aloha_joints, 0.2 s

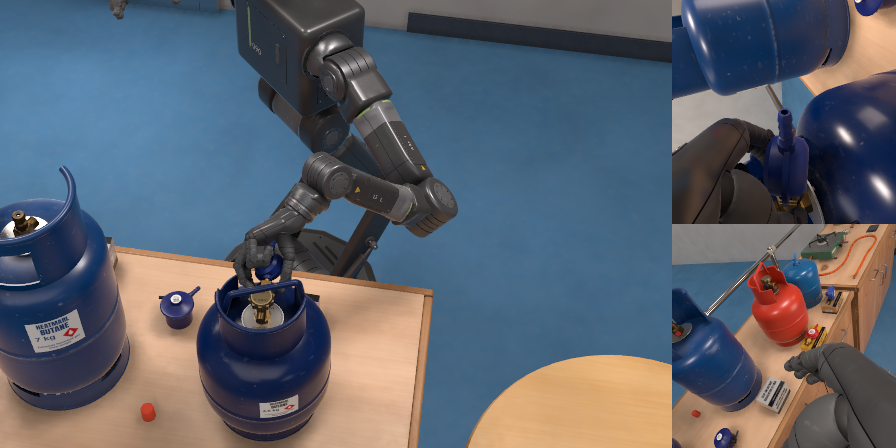R joints 115 31 -50 122 86 -104 141, 329 -24 504, 27 75 -60, 87 -46 -18, 96, tips 15 -12 123, 21 106 124, 4 106 125, -13 107 122, -28 104 102. L joints 4 66 32 114 58 -74 -55, 435 549 297, 51 67 -54, -75 65 9, 37, tips 15 -21 124, 23 -73 125, 6 -73 126, -10 -40 66, -22 -39 60. Torso joints 385. Camera 948 1391 1621, -40 -51 -76, -80 59 3
[0.074, 1.160, 0.561, 1.998, 1.010, -1.290, -0.959, 0.39, 0.015, -0.021, 0.124, 0.023, -0.073, 0.125, 0.006, -0.073, 0.126, -0.010, -0.040, 0.066, -0.022, -0.039, 0.060, 2.011, 0.548, -0.875, 2.125, 1.494, -1.815, 2.469, 1.00, 0.015, -0.012, 0.123, 0.021, 0.106, 0.124, 0.004, 0.106, 0.125, -0.013, 0.107, 0.122, -0.028, 0.104, 0.102, 0.385]

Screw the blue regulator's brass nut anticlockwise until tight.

[0.074, 1.146, 0.572, 1.997, 1.013, -1.283, -0.961, 0.21, 0.015, -0.031, 0.124, 0.023, -0.063, 0.125, 0.006, -0.062, 0.126, -0.010, -0.040, 0.065, -0.021, -0.039, 0.060, 2.011, 0.548, -0.875, 2.125, 1.494, -1.815, 2.469, 1.00, 0.015, -0.012, 0.123, 0.021, 0.106, 0.124, 0.004, 0.106, 0.125, -0.013, 0.107, 0.122, -0.028, 0.104, 0.102, 0.385]
